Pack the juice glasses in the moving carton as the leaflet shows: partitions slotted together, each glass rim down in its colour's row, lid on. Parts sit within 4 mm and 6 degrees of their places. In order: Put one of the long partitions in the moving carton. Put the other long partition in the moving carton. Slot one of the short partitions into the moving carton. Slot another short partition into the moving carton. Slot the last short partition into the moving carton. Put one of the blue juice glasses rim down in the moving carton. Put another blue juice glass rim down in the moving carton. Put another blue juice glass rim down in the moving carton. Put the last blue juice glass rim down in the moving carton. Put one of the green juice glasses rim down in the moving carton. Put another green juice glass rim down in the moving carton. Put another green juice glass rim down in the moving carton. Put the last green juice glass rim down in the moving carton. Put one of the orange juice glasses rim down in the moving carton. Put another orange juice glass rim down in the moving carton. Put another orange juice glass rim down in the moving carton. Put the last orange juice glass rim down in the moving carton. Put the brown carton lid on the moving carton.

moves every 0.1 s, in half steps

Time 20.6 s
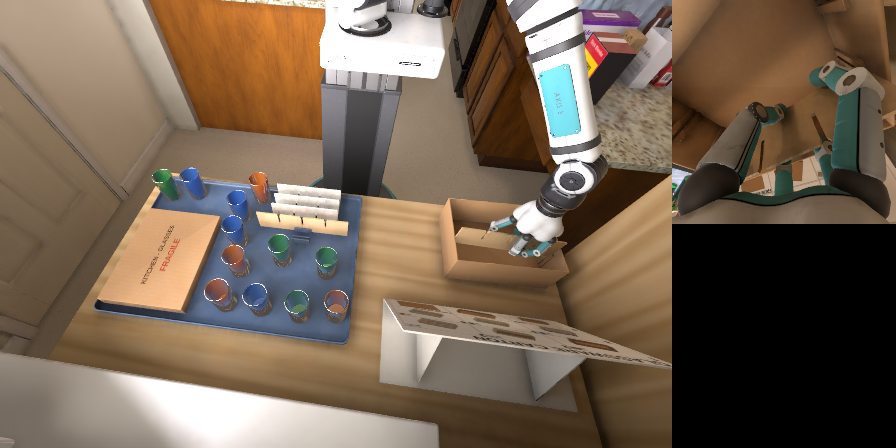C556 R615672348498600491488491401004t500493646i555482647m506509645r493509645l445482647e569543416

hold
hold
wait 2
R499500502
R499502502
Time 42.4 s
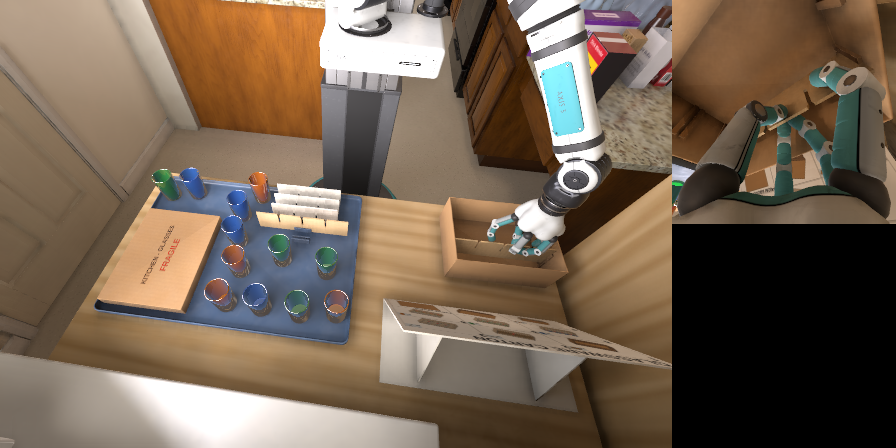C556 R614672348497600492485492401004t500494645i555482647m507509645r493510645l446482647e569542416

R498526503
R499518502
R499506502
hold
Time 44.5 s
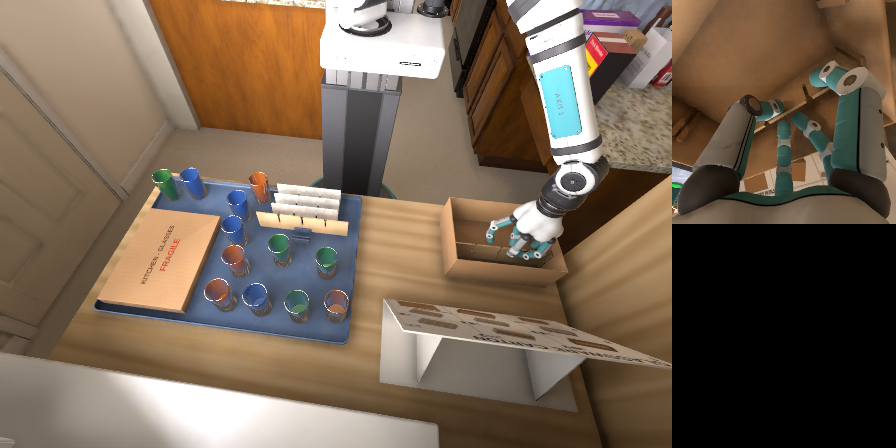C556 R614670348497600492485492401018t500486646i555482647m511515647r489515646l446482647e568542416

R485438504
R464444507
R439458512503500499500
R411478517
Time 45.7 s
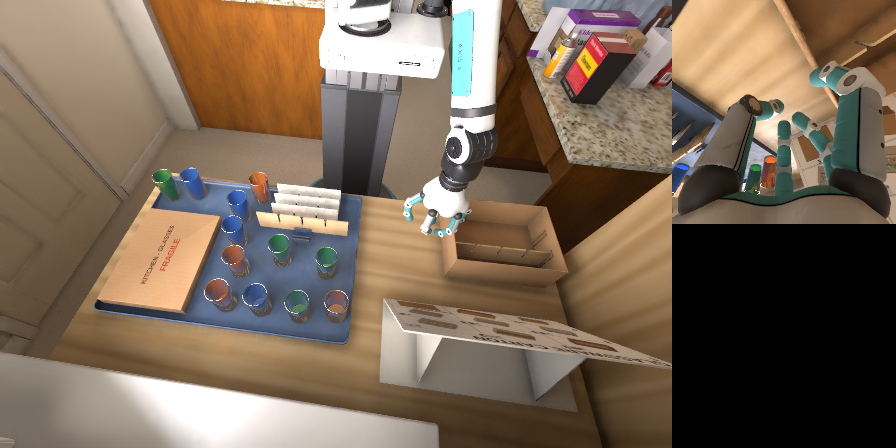C556 R556661358499600495486495401018t500486646i555482647m511515647r489515646l446482647e539515418

R382504521
R379504522503500499500
R379504522
R382504521502500501500
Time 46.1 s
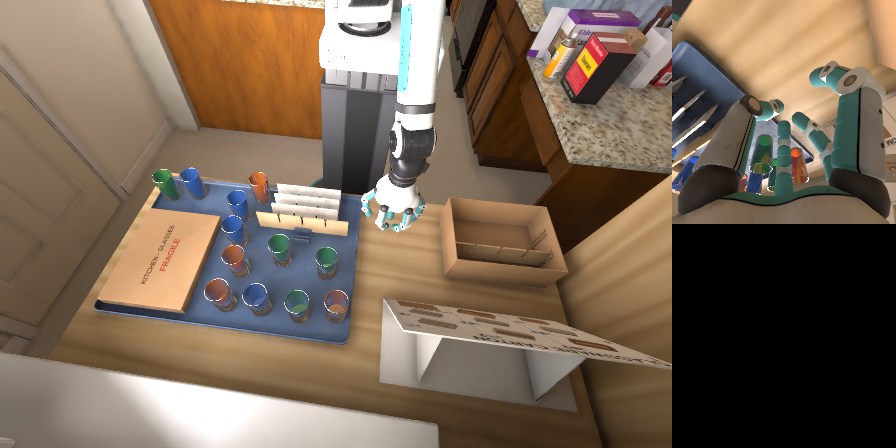C556 R534662362500600497486497401018t500486646i555482647m511515647r489515646l446482647e525512418

R382504521502500501500
R382504521
R381504523503500499500
R381504523
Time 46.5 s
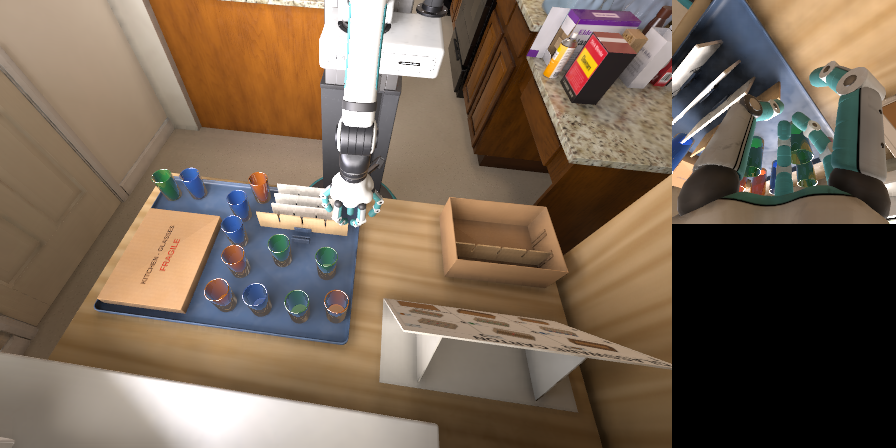C556 R508663366500600498487498401018t500486646i555482647m511515647r489515646l446482647e511512418

R383506520502500501500
R393506519502500501500
R408504518
R431500513502500501500
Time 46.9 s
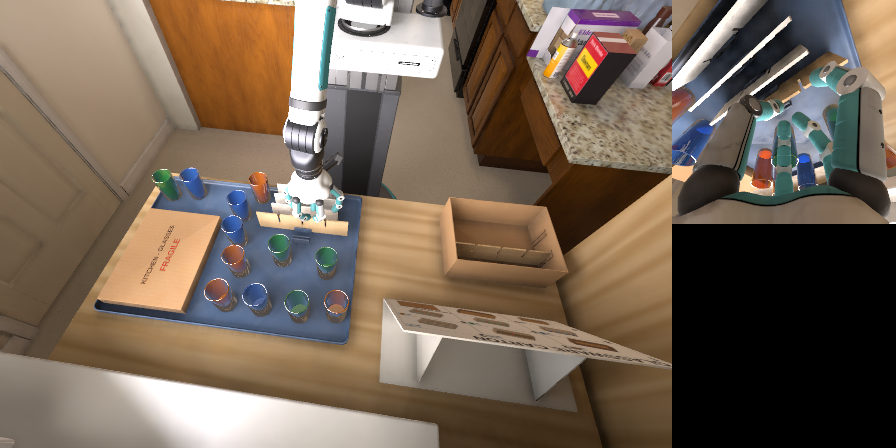C556 R484665370501600499487499401018t500486646i555482647m511515647r489515646l446482647e497514419

R453500509
R477500506
hold
hold
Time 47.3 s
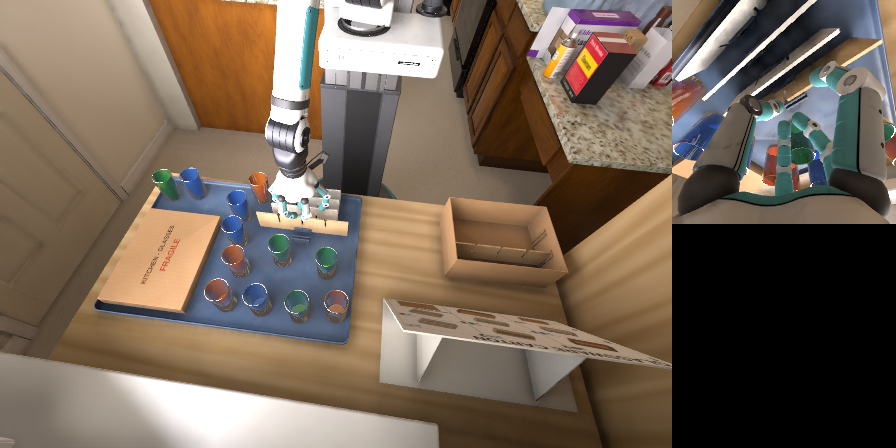C556 R476665372501600500487500401018t500486646i555482647m511515647r489515646l446482647e494514420

R500498500
hold
hold
hold
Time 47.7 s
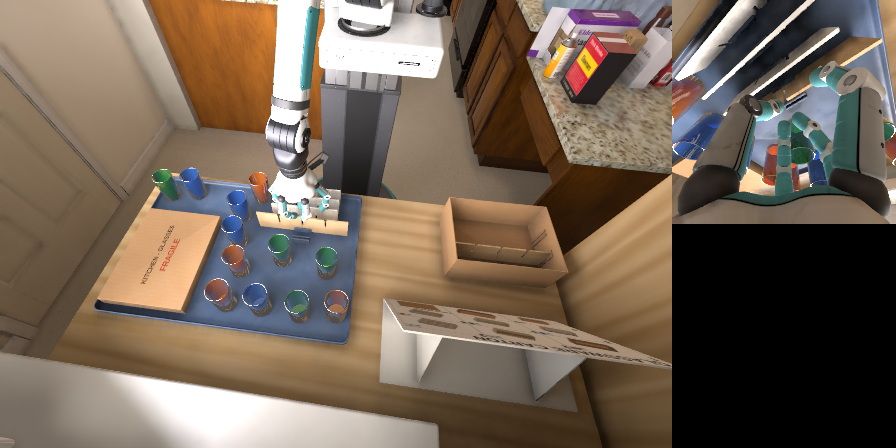C556 R476665371501600500487500401018t500486646i555482647m511515647r489515646l446482647e494515420

R503518502
R506538502500502500500
R503544502
R501536503
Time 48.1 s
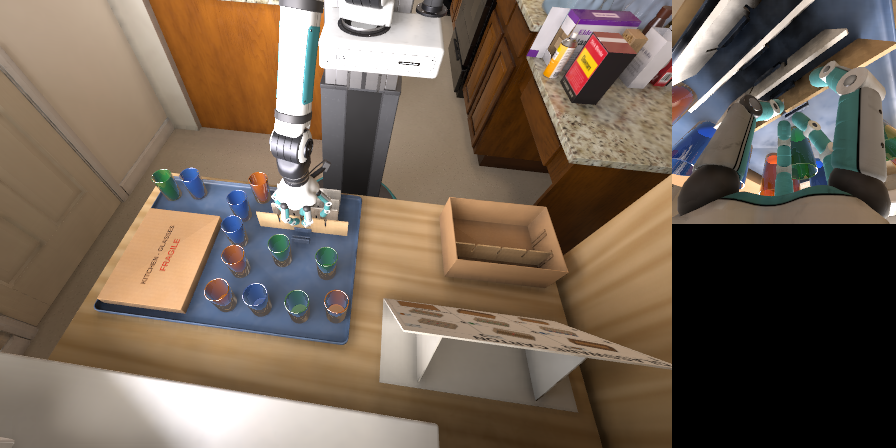C556 R476673372501600500486500401018t500486646i555482647m511515647r489515646l446482647e493519416

R501520503499500502500
hold
hold
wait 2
Rt500506499m497495498r503496499
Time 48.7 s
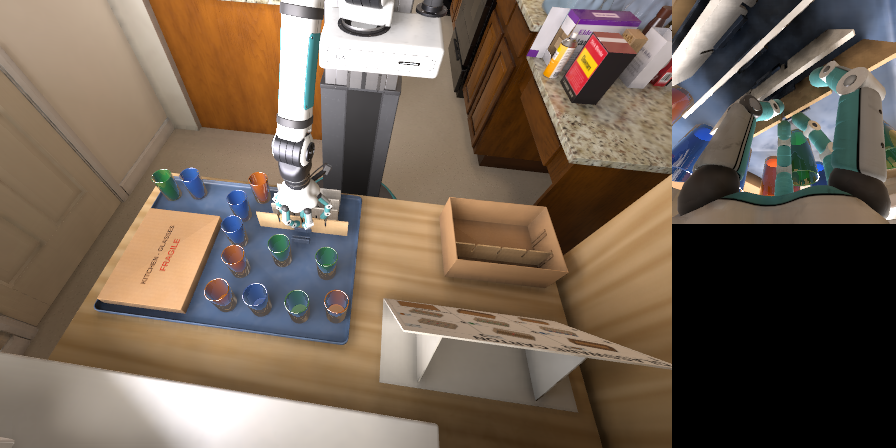C556 R476674372500600500486500401018t500486646i555482647m511515647r489515646l446482647e493521415

hold
Rt500507499m497495498r503496499
Rt500505499m496495498r503495498
Rt500504499r503495498
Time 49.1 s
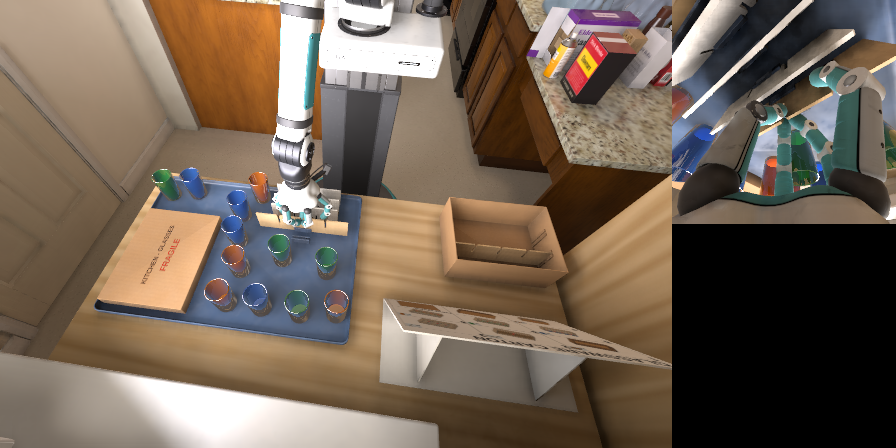C556 R476674372500600500486500401006t500493646i555482647m508510645r492511645l446482647e493521415

Rt500505497m496495498r504495497
Rt500506496m496495497r504495497
Rt500508496r503495497
Rt500508495
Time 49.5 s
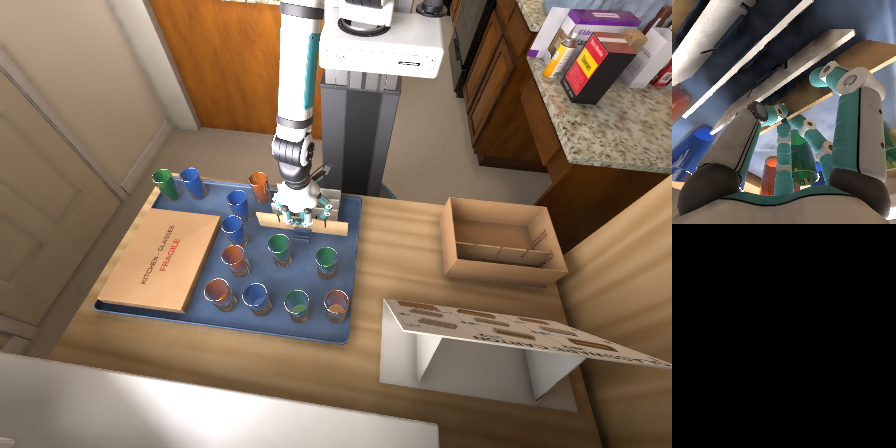C556 R476674372500600500486500401004t500494646i555482647m507509645r493509645l446482647e493521415

Rt500509495
Rt500509495
hold
R499496502
R499480502
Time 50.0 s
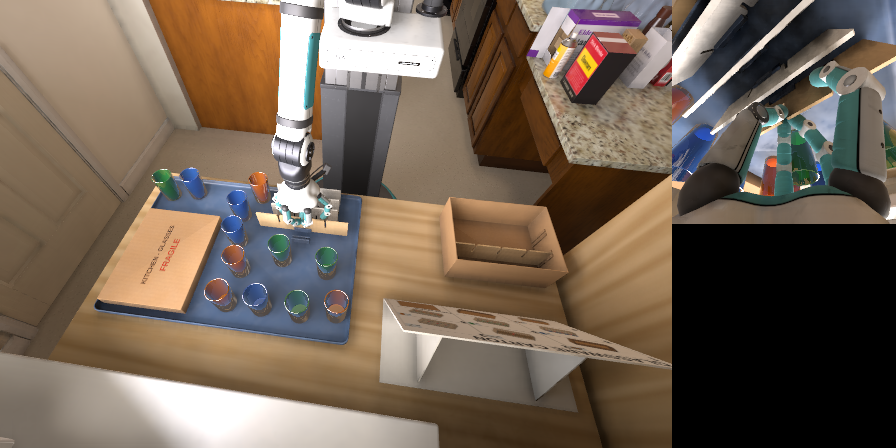C556 R476674371500600500486500401004t500494646i555482647m507510645r493510645l446482647e493521415

R499462502
R499442502
R501426503
R506410502
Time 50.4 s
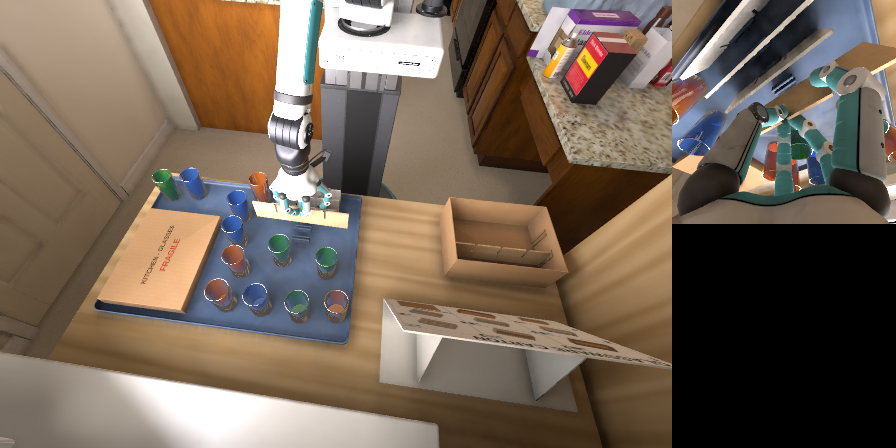C556 R477660371500600500486500401004t500494646i555482647m507510645r493510645l446482647e495513421

R519404501501494498500
R549422499501468498500
R579450498500440500500
R604478496500424500500
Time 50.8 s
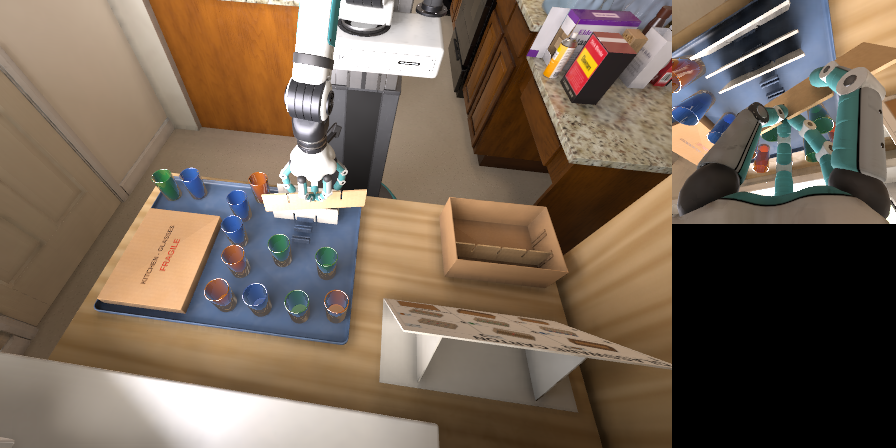C556 R489646371500600500517500401004t500494646i555482647m507510645r493510645l446482647e503503430

R617494495500418500500
R622500495500416500500
R620500497501418498500
R620500497501418498500
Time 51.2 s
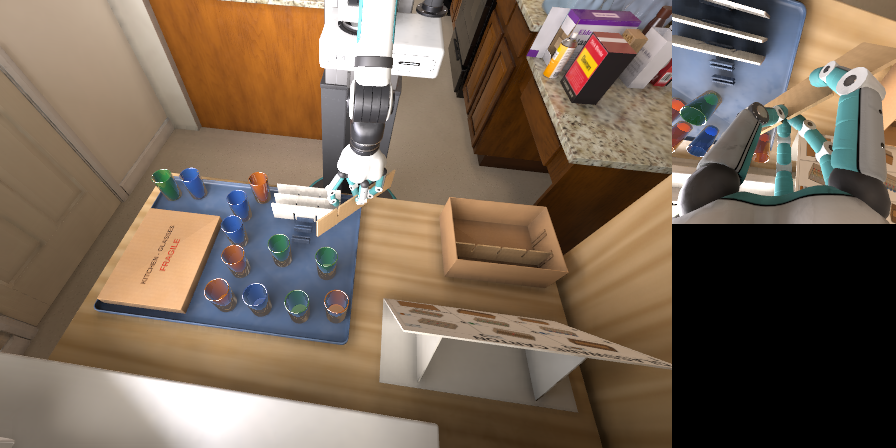C556 R516646369500600500571500430004t500494646i555482647m507510645r493510645l446482647e516501430

R619500496499418497500
R619500496499416497500
R619500496499416497500
R619500496498418499500
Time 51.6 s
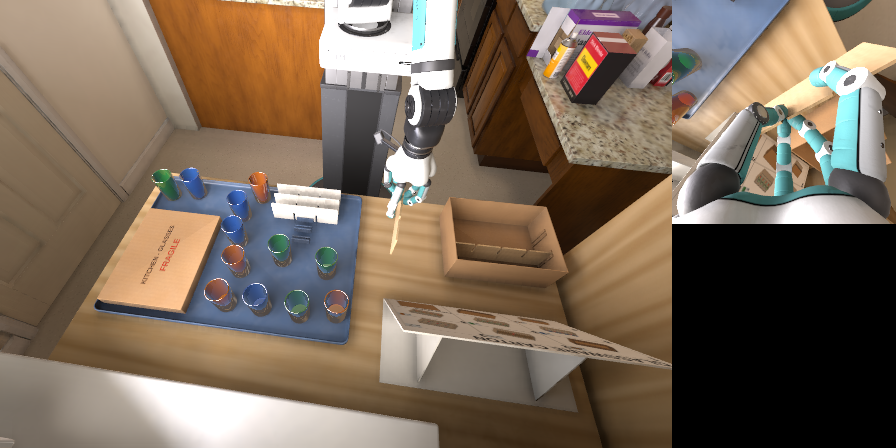C556 R542646368500600500599500486004t500494646i555482647m507510645r493510645l446482647e528503429

R619500496498418499500
R620500497501418498500
R619498496501418498500
R619498496499418497500
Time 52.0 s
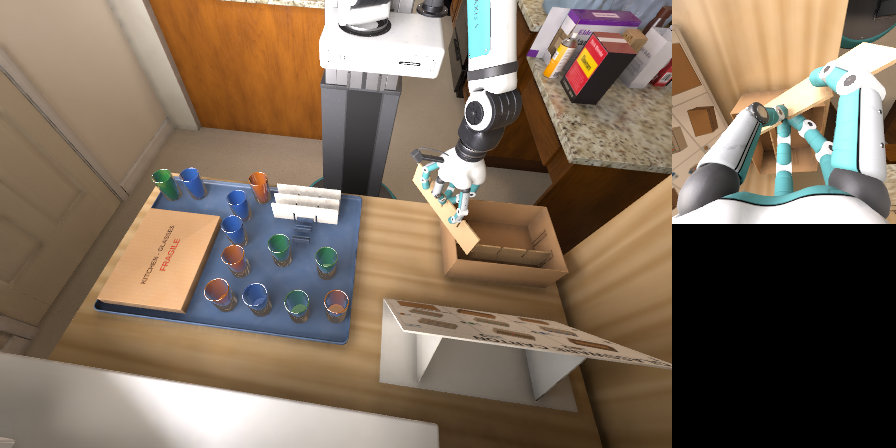C556 R569647367500600500589500546004t500494646i555482647m507510645r493510645l446482647e540506428

R619498496499418497500
R618500497499418497500
R616500496499418497500
R608500498498424499500
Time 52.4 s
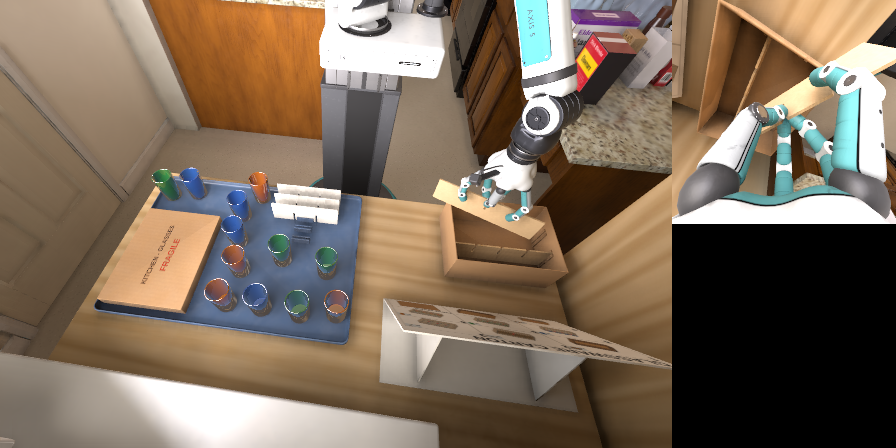C556 R595647366500600500546500589004t500494646i555482647m507510645r493510645l446482647e553513427

R593498498498436499500
R569498498499452497500
R547498498499466497500
R523498501501482498500
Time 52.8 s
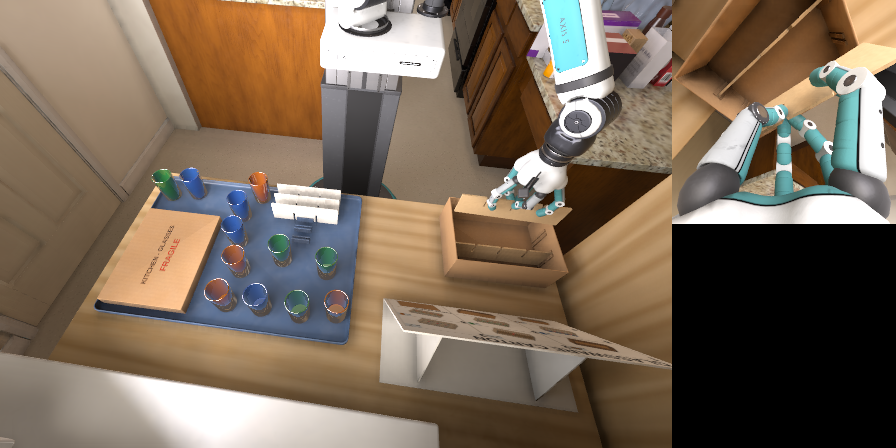C556 R609647365500600500514500599004t500495646i555482647m507510645r493510645l446482647e560518427

hold
hold
hold
hold
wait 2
